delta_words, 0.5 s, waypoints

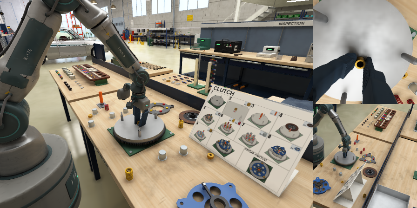R -98 433 718, -8 99 8, -69 -11 71, 20. Base. Camera 494, 0 42 91, 100 1 0

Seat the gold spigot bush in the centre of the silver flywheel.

R left 1 tipaway 0 open 15
